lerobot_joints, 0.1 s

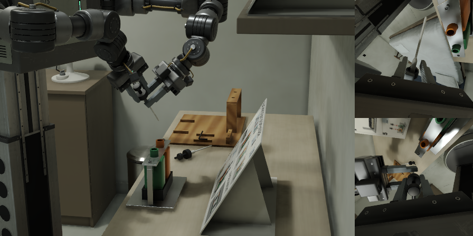R joints 90 20 -94 121 -50 -7 24, 410 41 300, -1 60 -80, -29 -77 -57, 32. L joints 87 31 -99 103 -51 36 63, 412 60 278, -49 -58 -65, 87 -40 -30, 34. Torso joints 862. Camera 1508 -1240 733, -58 76 -29, 80 60 -1
{"right_j1.pos": 89.5, "right_j2.pos": 20.5, "right_j3.pos": -93.7, "right_j4.pos": 120.8, "right_j5.pos": -50.0, "right_j6.pos": -7.2, "right_j7.pos": 23.7, "right_grip.pos": 29, "left_j1.pos": 86.7, "left_j2.pos": 30.6, "left_j3.pos": -98.8, "left_j4.pos": 102.6, "left_j5.pos": -51.3, "left_j6.pos": 35.9, "left_j7.pos": 63.3, "left_grip.pos": 30, "t1.pos": 861.6}

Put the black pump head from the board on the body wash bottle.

{"right_j1.pos": 89.5, "right_j2.pos": 20.4, "right_j3.pos": -93.7, "right_j4.pos": 120.8, "right_j5.pos": -50.0, "right_j6.pos": -7.3, "right_j7.pos": 23.7, "right_grip.pos": 0, "left_j1.pos": 87.1, "left_j2.pos": 30.8, "left_j3.pos": -98.7, "left_j4.pos": 102.5, "left_j5.pos": -51.6, "left_j6.pos": 36.4, "left_j7.pos": 63.1, "left_grip.pos": 30, "t1.pos": 861.6}
